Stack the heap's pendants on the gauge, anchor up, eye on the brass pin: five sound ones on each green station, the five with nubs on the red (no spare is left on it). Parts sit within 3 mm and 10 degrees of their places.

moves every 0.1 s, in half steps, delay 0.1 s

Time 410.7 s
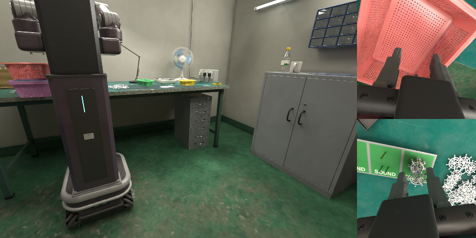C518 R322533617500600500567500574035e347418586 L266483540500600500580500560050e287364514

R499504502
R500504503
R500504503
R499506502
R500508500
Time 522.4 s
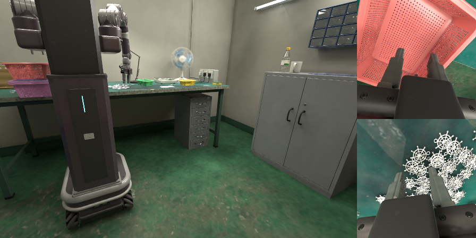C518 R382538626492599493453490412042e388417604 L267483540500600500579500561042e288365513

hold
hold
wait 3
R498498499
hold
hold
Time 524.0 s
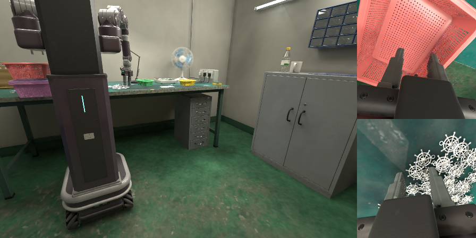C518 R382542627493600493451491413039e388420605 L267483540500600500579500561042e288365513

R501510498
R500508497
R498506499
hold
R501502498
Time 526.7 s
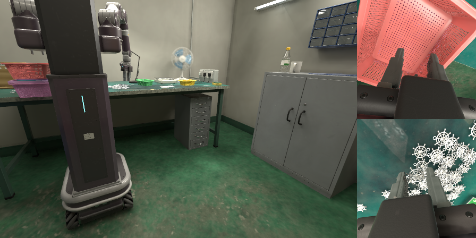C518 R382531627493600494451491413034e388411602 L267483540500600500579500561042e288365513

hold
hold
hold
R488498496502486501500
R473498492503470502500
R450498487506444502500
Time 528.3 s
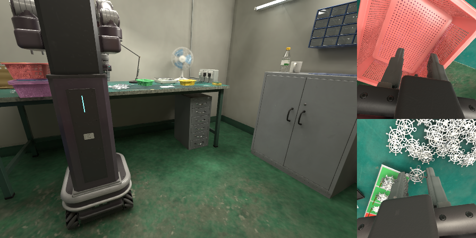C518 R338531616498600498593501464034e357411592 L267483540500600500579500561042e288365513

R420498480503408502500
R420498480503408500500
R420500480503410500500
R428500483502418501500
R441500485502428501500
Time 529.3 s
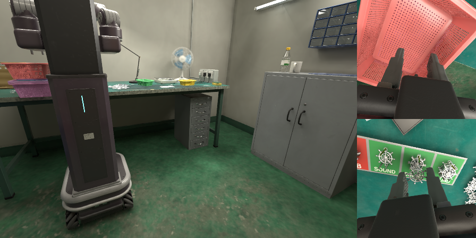C518 R308533609500600500567500575034e338419581 L267483540500600500579500561042e288365513

hold
hold
hold
R504498498
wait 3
R502500501
R500502503502502501500
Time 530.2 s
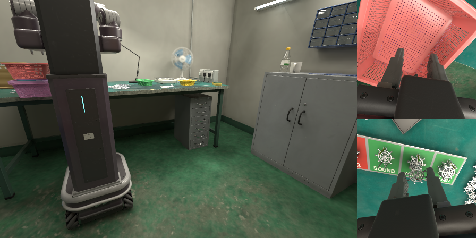C518 R309533609500600500567500574034e338419581 L267483540500600500579500561042e288365513

R499502504
R499504504
R499506504
R499506502
R500506500
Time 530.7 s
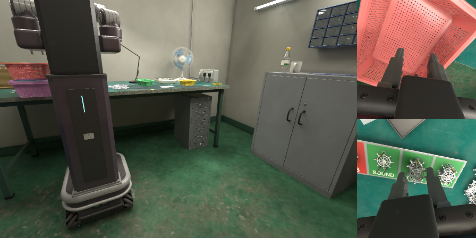C518 R308534610500600500568500574034e338421581 L267483540500600500579500561042e288365513

R501506498
R503508500
R503508500
R501506498
R501506498
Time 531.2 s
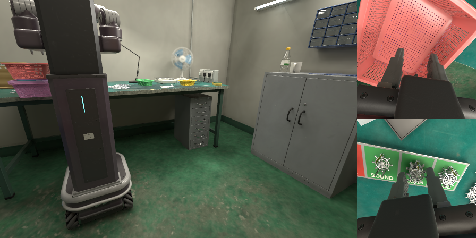C518 R308537610500600500567500574034e338423582 L267483540500600500579500561042e288365513

R501506498
R503506500
R503506500
R501506498
R501506498
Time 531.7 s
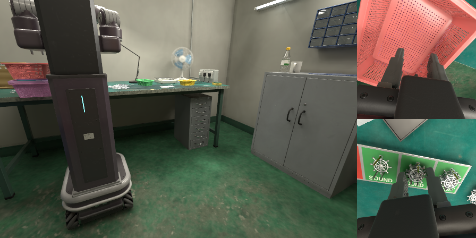C518 R308539610500600500567500574034e338425582 L267483540500600500579500561042e288365513

R501504498
hold
hold
hold
R503498500500500500510
R503500500500500500508
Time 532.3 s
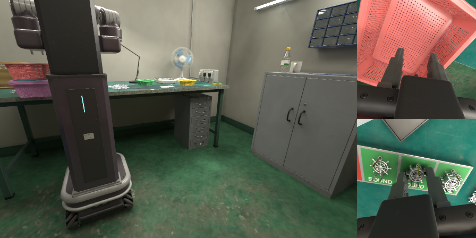C518 R308540610500600500567500574035e338426582 L267483540500600500579500561042e288365513

hold
R501498498
R501488498
R501474498
R501464498
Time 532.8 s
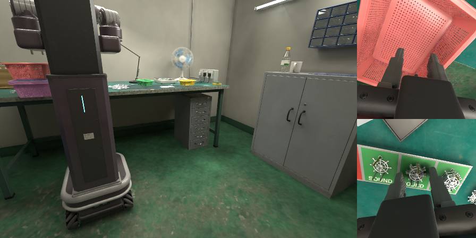C518 R308539610500600500567500574042e338426582 L267483540500600500579500561042e288365513

R503462500
R509466502
R519474504498502499500
R546484515498506499500
R584494528498510499500
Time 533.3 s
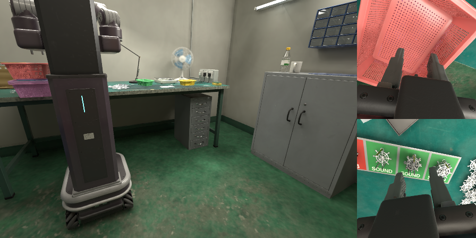C518 R311530611500600500568500573042e340418582 L267483540500600500579500561042e288365513

R609500538500512497500
R618502539498512496500
R605514534498510496500
R581540526501510496500
R554550515501508496500
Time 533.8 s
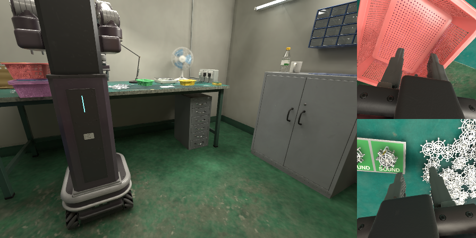C518 R338533621502600498575500566042e354415591 L267483540500600500579500561042e288365513

R531540509
R515522504501502498500
hold
R501500498
hold
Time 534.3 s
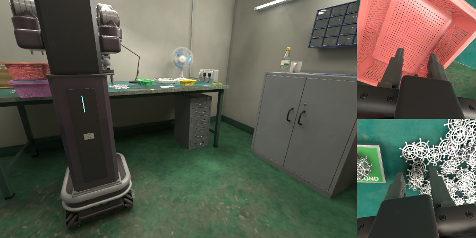C518 R344540623504600498577498563042e357422595 L267483540500600500579500561042e288365513

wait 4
R498498499
hold
hold
hold
R501500498
R501504498502502501500
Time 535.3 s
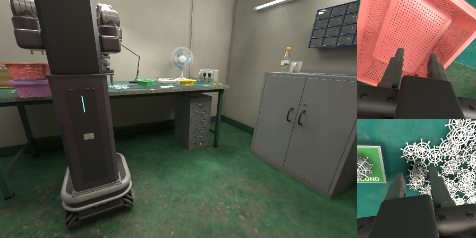C518 R343540623504600499577498563042e357422595 L267483540500600500579500561042e288365513

R501508498
R502508497
R501508498
R501508498
R501506498
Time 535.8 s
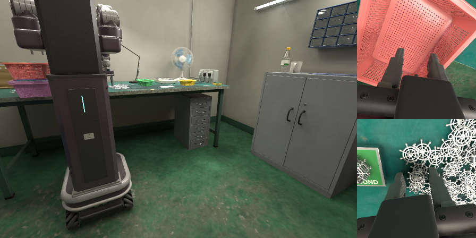C518 R343543623503600499578498563042e357424595 L267483540500600500579500561042e288365513

R500504500
R500504500
R501502498
hold
R501500498
hold
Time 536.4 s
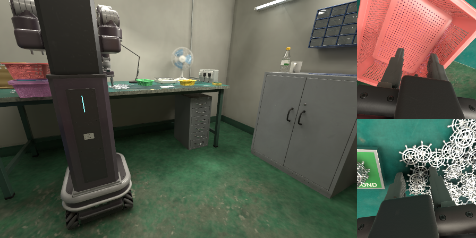C518 R343544623503600499578498563042e357425595 L267483540500600500579500561042e288365513

hold
hold
hold
R501498498501500498491
hold
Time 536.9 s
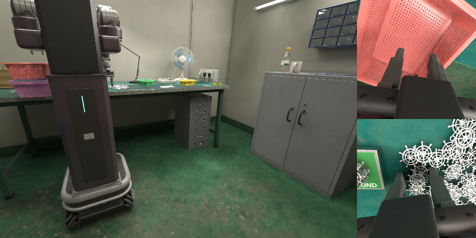C518 R343544623503600499578498563042e357426595 L267483540500600500579500561042e288365513

hold
hold
R501496498500500500495
R501490498
R501480498
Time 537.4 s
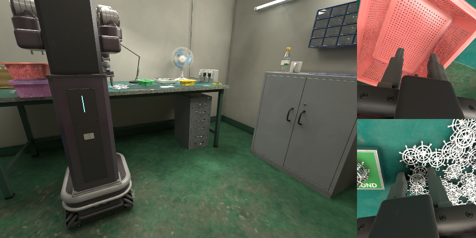C518 R343544623504600500578497563037e357425595 L267483540500600500579500561042e288365513

R501466498
R501456498
R501452498
R501458498
R500470500
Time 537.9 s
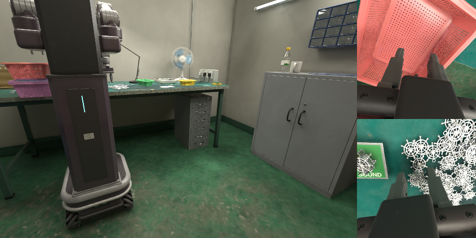C518 R343535623504600500578497563037e357417594 L267483540500600500579500561042e288365513

R501482498
hold
hold
hold
hold
R491498496499488502500
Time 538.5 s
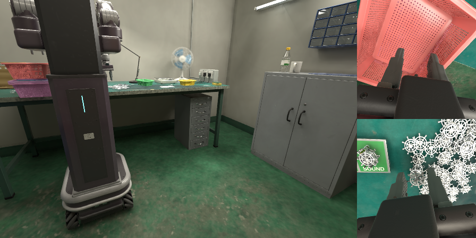C518 R343531623504600499578497563037e358413593 L267483540500600500579500561042e288365513

R474498491499474502500
R453500482499450502500
R434500475499430504500
R423498472499420504500
R422498471498418503500
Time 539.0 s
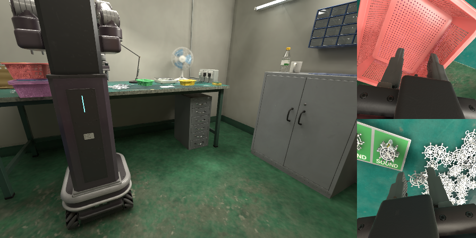C518 R334531620503600500552499586037e352414590 L267483540500600500579500561042e288365513

R423500472498418503500
R426500472499420504500
R431500475499428504500
R443500479499438504500
R462504487500456503500
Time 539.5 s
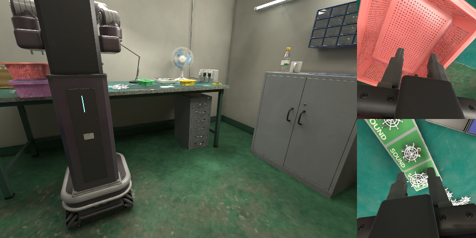C518 R313532612501600500480500598037e341418583 L267483540500600500579500561042e288365513

R483506492499474502500
R495504496499488502500
hold
hold
hold
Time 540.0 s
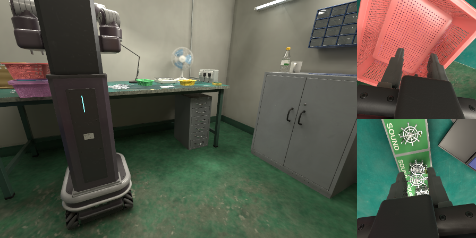C518 R308533610500600499457500591037e338421581 L267483540500600500579500561042e288365513

R501498498
hold
R500500500500498500500
R498502499
R498504499
R498504499
R498506499
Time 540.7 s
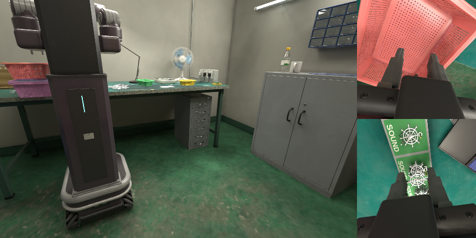C518 R307534610500600499457500590037e338421581 L267483540500600500579500561042e288365513

R498506499
R501508498
R503508500
R503508500
R501506498
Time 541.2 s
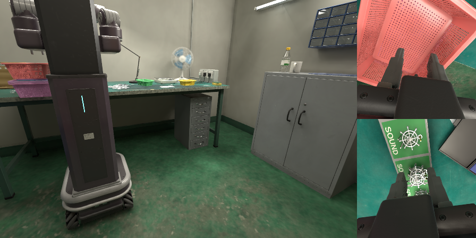C518 R306536610500600499457501590037e338424581 L267483540500600500579500561042e288365513

R501506498
R501506498
R503506500
R503506500
R501504498
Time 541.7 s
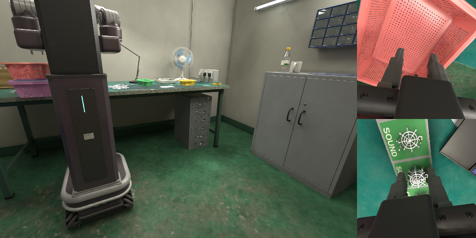C518 R306538610500600499457501590037e337426581 L267483540500600500579500561042e288365513

R501502498
hold
hold
hold
R503498500500500500510
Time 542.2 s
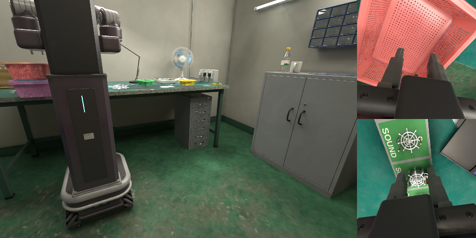C518 R306539610500600500457500590037e337427581 L267483540500600500579500561042e288365513

R501498498500500500505
hold
hold
R503490500
R503478500
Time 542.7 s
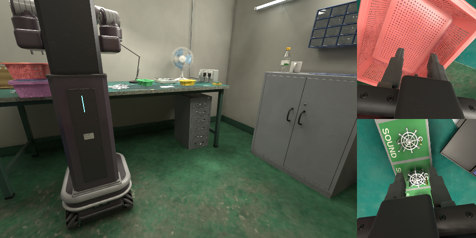C518 R306539610500600499457501590042e337427581 L267483540500600500579500561042e288365513

R503466500
R501462498
R503468500500502500500
R503478500500508500500
R511486506500530500500
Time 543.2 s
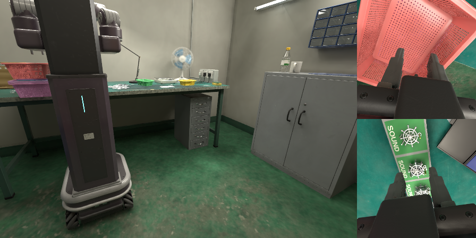C518 R307531610500600500458500591042e338420581 L267483540500600500579500561042e288365513

R524490515498566499500
R534494521498590499500
R536498522498598499500
R536500522498598499500
R536500522497598498500
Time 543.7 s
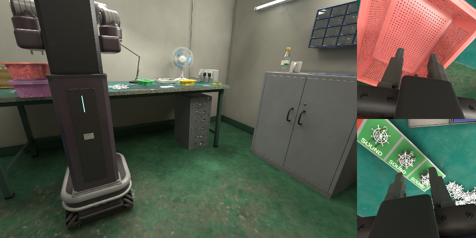C518 R313530615500600498527502596042e342418584 L267483540500600500579500561042e288365513

R536498522498598496500
R536498522498598496500
R536500522498600496500
R534500521498600496500
R534500521498598496500
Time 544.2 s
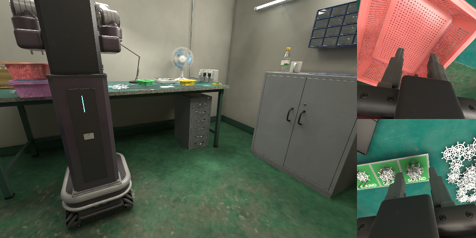C518 R323530622500600496593502536042e348418589 L267483540500600500579500561042e288365513

R536498522498598496500
R536498522499598494500
R534498521498598493500
R534504521498598493500
R531510521498598493500
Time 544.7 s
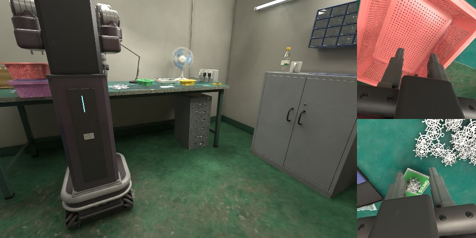C518 R332530628499600493585497447042e354419593 L267483540500600500579500561042e288365513

R528518516498598493500
R522526514498598493500
R518530509498592493500
R516528509500582493500
R512522507500566493500
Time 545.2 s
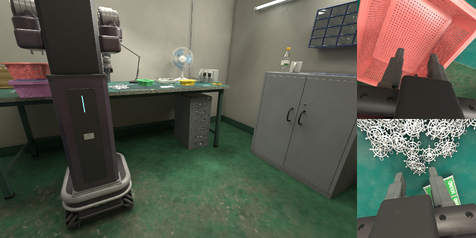C518 R338537632499600491512491401042e359426597 L267483540500600500579500561042e288365513

R508514503500544497500
R503508500501522498500
R501502498501508498500
hold
hold
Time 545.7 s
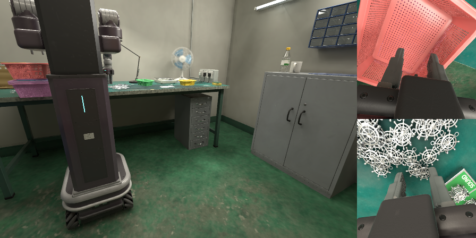C518 R339540633499600491483491402042e360430598 L267483540500600500579500561042e288365513

hold
R501500498
R502504497
R502506497503500500500
R501508498
R501508498
R501506498
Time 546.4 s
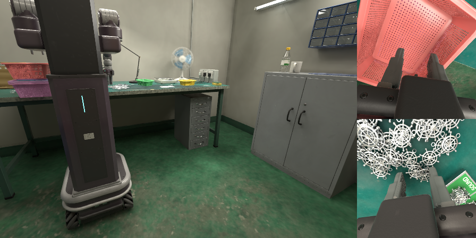C518 R340542633499600492483492402042e359431598 L267483540500600500579500561042e288365513

R501506498
R501508498
R501506498
R500504500
R501504498
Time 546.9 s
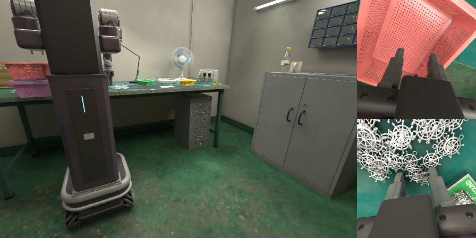C518 R340544633499600492483492402042e359433598 L267483540500600500579500561042e288365513

R500504497
hold
R501498498
hold
hold
